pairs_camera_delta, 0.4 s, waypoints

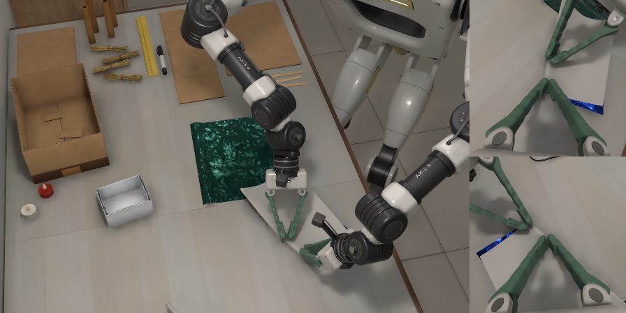R 130 193 1702, 3 98 18, -100 2 2, 1. L 178 234 1664, -43 18 88, 71 -53 45, 0. Camera 1422, -3 -66 -75

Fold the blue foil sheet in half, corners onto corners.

R: position x=-4 y=-20 z=-17 rotation rx=+0.1 ry=+0.0 rz=+0.0 grip=+5 | L: position x=+0 y=+2 z=+2 rotation rx=+0.1 ry=+0.1 rz=-0.1 grip=+1
